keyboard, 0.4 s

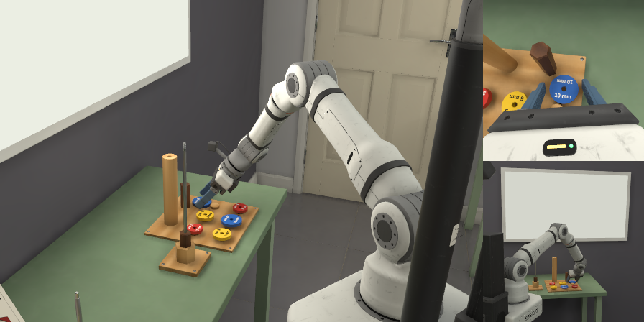R -92 743 1440, -65 76 6, 9 0 100, 71. Base. Camera 762, 1 40 92, 100 -3 0

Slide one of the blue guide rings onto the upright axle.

> x26
